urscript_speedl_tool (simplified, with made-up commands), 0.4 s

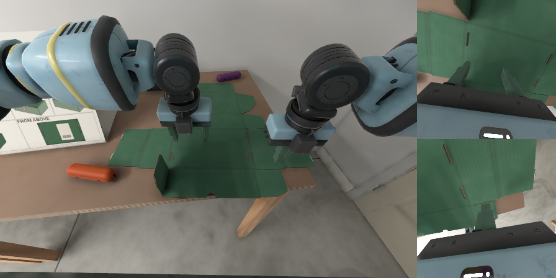R 176 316 220, 0 100 2, 100 0 -1, 0. L -50 313 286, 1 99 16, 100 0 -1, 70. Base. Camera 372, 0 75 66, 100 0 0

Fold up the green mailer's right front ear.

right: speedl(in_tool([-0.069, 0.076, 0.070, 0.00, -0.03, 0.00]), a=5)
right: rq_move(254)
left: speedl(in_tool([0.000, 0.003, 0.065, 0.00, 0.01, 0.00]), a=5)
left: rq_move(92)
set_base([0.000, 0.000, 0.000])
